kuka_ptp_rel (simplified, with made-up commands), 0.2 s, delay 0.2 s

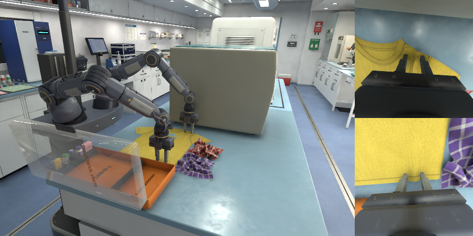R joints 5 71 23 72 -55 55 -48, 570 -93 14, 0 1 -100, 100 0 0, 34. L joints -5 66 -32 72 13 43 72, 573 292 14, 0 0 -100, 100 0 0, 33. Torso joints 596. Base. Camera 989 -946 579, -35 87 -34, 93 38 2

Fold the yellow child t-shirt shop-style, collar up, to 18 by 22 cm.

R: PTP_REL {A1 -0.06, A2 -0.01, A3 -0.01, A4 0.03, A5 0.01, A6 0.01, A7 0.07}
R: GRIP(33.1)
L: PTP_REL {A1 0.03, A2 0.07, A3 0.02, A4 -0.10, A5 0.03, A6 0.01, A7 0.01}
L: GRIP(33.2)
